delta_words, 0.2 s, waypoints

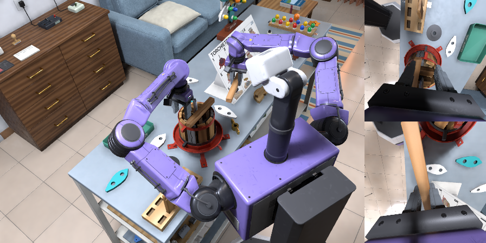R 152 983 1144, 0 100 0, -93 0 37, 24. L -90 920 910, 0 100 0, -80 0 60, 49. Base. Camera 1206, -7 73 68, 100 10 0

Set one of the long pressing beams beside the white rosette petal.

R right 39 down 59 away 23 ccw 2 close 24 L right 50 down 8 away 30 tipaway 0 B500500500
